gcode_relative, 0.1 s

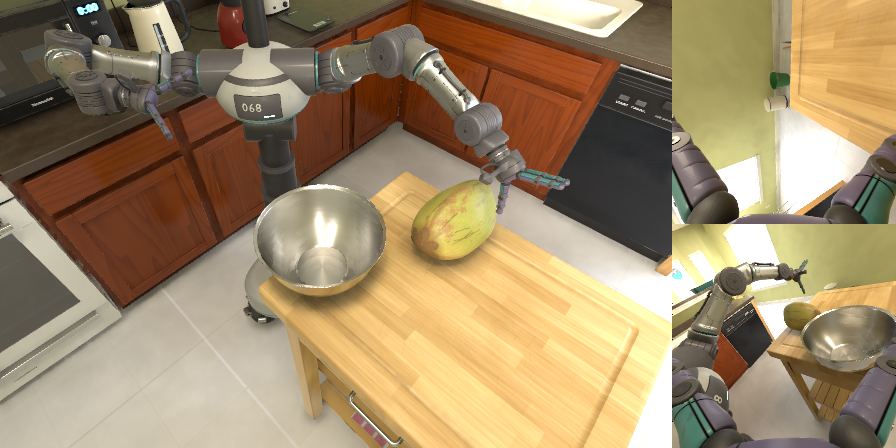R 308 -89 1239, 11 99 -7, 95 -13 -29, 83, tips 0 -73 78, 8 72 81, -8 72 81. L 478 525 1132, 70 51 -50, -40 -29 -87, 83, tips 0 73 79, 8 -73 80, -8 -73 80. Camera 937 179 1621, -65 0 -76, 2 100 -1

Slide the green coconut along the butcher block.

T2 G91 G1 X-1.7 Y-2.5 Z-2.3 A0.8 B2.4 C-2.5 S83.2
T2 M100 (thumb) 0.0 -3.6 3.2
T2 M100 (index) 0.0 3.6 3.7
T2 M100 (middle) 0.0 3.6 3.7
